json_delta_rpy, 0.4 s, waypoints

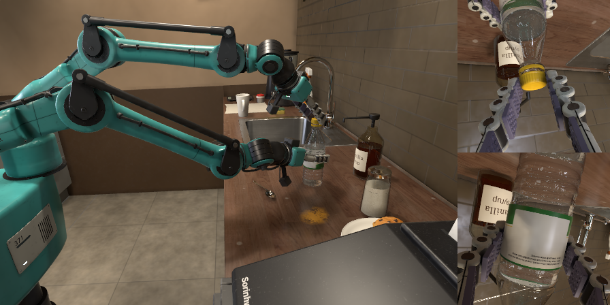R 920 187 98, 76 58 -29, -60 80 0, 62. L 908 179 226, 59 39 -71, -54 84 0, 30. Camera 643 -646 447, 0 93 -36, 100 -2 -4

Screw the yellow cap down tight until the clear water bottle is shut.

{"right": {"position": {"x": -0.3, "y": 0.0, "z": 0.1}, "rotation": {"roll": 0.1, "pitch": -0.1, "yaw": -0.1}, "grip": 0.45}, "left": {"position": {"x": -1.0, "y": 6.3, "z": -0.9}, "rotation": {"roll": -0.4, "pitch": 0.4, "yaw": -34.4}, "grip": 0.18}}
